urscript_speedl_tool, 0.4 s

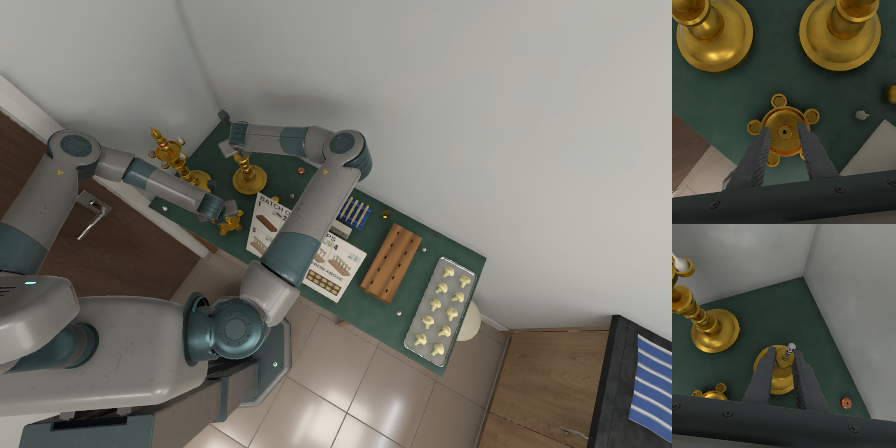R -266 979 632, -27 87 42, 84 0 55, 24. L -332 1159 438, -8 97 25, 95 0 31, 41. Base. Camera 1227, 8 94 34, 100 -9 0

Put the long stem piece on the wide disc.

speedl(in_tool([-0.011, 0.000, 0.020, 0.00, 0.00, 0.00]), a=5) # right
rq_move(177) # right
speedl(in_tool([0.000, 0.000, 0.000, 0.00, 0.00, 0.00]), a=5) # left
rq_move(174) # left
set_base([0.000, 0.000, 0.000])
